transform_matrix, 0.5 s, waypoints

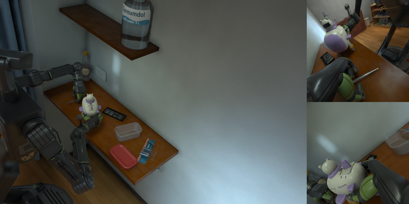R 463 21 81, 44 88 -20, 89 -45 -1, 73, tips 16 3 125, 21 92 126, 4 90 125, -12 85 121, -28 104 102. L 501 256 14, -22 2 -97, 20 98 -2, 19, tips 16 -21 107, 18 -66 108, 7 -44 74, -10 -40 66, -22 -40 59. Base. Camera -292 -1062 1271, 61 49 -62, 71 -70 14
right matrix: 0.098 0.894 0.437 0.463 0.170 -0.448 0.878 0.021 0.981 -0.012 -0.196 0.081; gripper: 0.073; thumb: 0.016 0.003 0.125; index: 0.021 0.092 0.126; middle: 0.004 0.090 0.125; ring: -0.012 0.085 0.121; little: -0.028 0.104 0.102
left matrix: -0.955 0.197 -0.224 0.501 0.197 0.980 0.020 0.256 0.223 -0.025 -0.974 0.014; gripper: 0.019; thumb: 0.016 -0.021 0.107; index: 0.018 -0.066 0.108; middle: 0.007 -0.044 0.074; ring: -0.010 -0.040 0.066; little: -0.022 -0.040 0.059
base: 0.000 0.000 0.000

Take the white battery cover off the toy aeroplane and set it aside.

right matrix: 0.095 0.894 0.439 0.463 0.171 -0.449 0.877 0.021 0.981 -0.008 -0.196 0.081; gripper: 0.058; thumb: 0.018 0.057 0.112; index: 0.020 0.055 0.122; middle: 0.006 0.070 0.122; little: -0.028 0.105 0.101
left matrix: -0.955 0.196 -0.224 0.501 0.197 0.980 0.019 0.256 0.223 -0.026 -0.974 0.054; gripper: 0.012; thumb: 0.018 -0.028 0.107; little: -0.021 -0.040 0.059
